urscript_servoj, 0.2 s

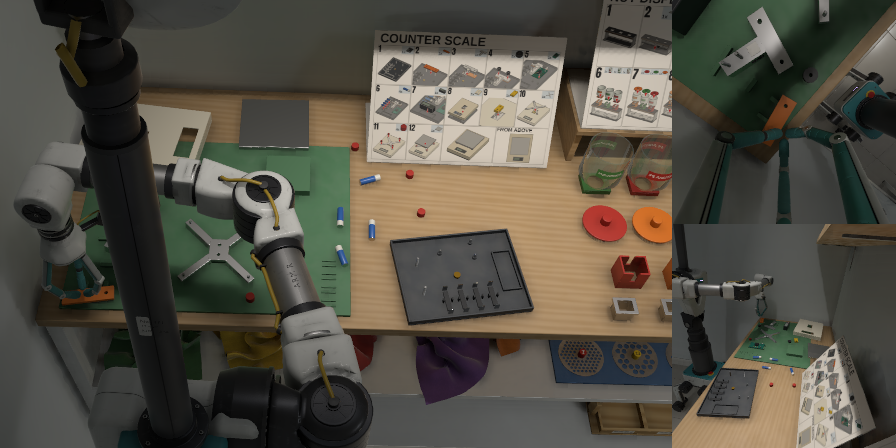R joints 95 -15 -89 72 -92 91 74, 409 287 847, -1 0 -100, -98 -21 0, 6, tips 0 -9 199, 8 4 199, -9 5 199. Torso joints 256. Base. Camera -349 -182 2161, 59 -1 -81, 5 -100 5
servoj([1.6655, -0.2636, -1.5491, 1.2480, -1.6042, 1.5884, 1.2984])
rq_move(246)
set_thumb([0.000, -0.009, 0.199])
set_index([0.008, 0.004, 0.199])
set_middle([-0.009, 0.005, 0.199])
set_torso([0.256])
set_base([0.000, 0.000, 0.0000])

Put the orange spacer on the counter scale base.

servoj([1.6655, -0.2611, -1.5490, 1.2510, -1.6041, 1.5885, 1.2991])
rq_move(240)
set_thumb([0.000, -0.012, 0.200])
set_index([0.010, 0.006, 0.200])
set_middle([-0.010, 0.005, 0.200])
set_base([0.000, 0.000, -0.0001])
